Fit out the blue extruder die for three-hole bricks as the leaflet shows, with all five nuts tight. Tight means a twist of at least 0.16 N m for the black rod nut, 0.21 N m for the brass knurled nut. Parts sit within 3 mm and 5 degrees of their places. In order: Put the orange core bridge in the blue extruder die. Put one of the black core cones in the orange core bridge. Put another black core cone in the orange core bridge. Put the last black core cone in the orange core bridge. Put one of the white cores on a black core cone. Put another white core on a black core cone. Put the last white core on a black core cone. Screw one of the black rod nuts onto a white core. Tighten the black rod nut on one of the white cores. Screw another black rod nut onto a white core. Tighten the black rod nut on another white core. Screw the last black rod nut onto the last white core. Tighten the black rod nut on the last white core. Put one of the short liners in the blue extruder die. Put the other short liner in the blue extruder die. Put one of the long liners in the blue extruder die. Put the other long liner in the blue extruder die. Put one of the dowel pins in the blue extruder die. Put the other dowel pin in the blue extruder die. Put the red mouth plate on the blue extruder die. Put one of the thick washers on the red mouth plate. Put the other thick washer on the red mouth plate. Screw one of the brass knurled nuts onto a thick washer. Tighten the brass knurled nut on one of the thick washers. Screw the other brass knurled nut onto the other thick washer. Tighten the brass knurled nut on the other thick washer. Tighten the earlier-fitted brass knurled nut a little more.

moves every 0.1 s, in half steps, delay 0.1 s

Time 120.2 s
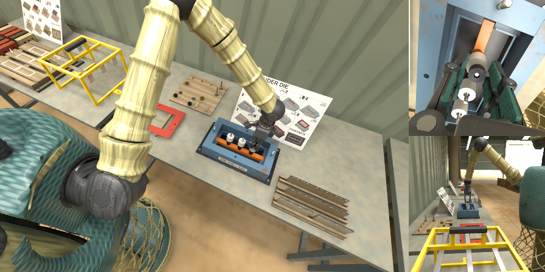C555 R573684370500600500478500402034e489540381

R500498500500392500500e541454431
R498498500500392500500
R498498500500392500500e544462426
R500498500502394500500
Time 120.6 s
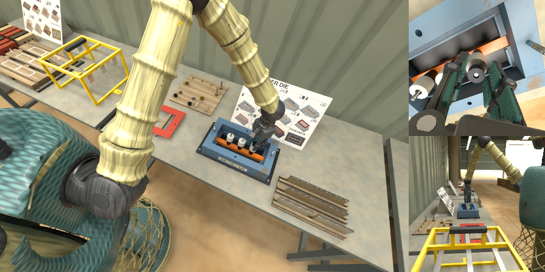C555 R573683370500600499546499411034e496533370

R500498500502394500500e544472426
R500498500500394500500
R498498500500392498500
R498498500500394498500
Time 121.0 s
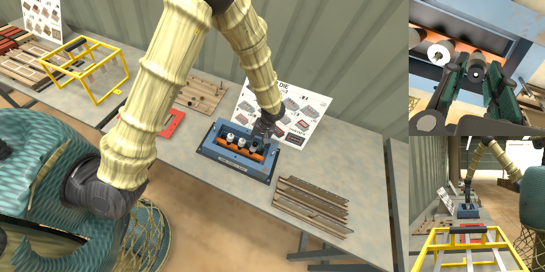C555 R573683370500600500598500481034e508526350

R498500498500394500500
R500500500500394500500
R500500502500394500500e540500435
R500498500500394500500
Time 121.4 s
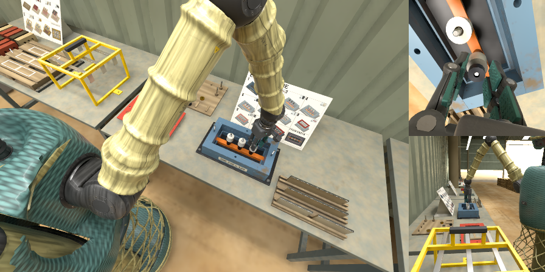C555 R573684370500600501582499557034e518524334

R500498500500394500500
R498498500500392500500
R500500498500394500500e541512433
R500500500500394500500
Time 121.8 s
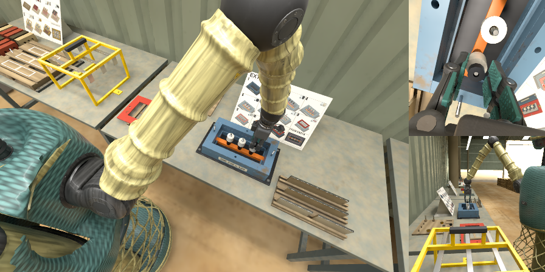C555 R573683370500600501515500599034e527526319

R498498500500402500500
R498498500500438500500
hold
hold
